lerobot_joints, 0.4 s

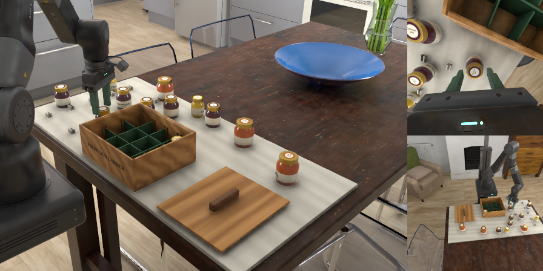R joints -40 39 104 0 37 101, 420 212 91, 0 0 -100, -88 -48 0, 55. Torso joints 447. Base. Camera -188 -888 697, 59 63 -50, 74 -67 2
{"j1.pos": -39.5, "j2.pos": 39.3, "j3.pos": 103.6, "j4.pos": -0.1, "j5.pos": 36.9, "j6.pos": 100.8, "grip.pos": 50, "t1.pos": 447.0, "forward.pos": 0.0, "left.pos": 0.0, "turn_left.pos": 0.0}

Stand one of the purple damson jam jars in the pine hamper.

{"j1.pos": -39.6, "j2.pos": 40.3, "j3.pos": 103.6, "j4.pos": -0.1, "j5.pos": 36.2, "j6.pos": 100.8, "grip.pos": 17, "t1.pos": 447.0, "forward.pos": 0.2, "left.pos": 0.2, "turn_left.pos": 0.0}
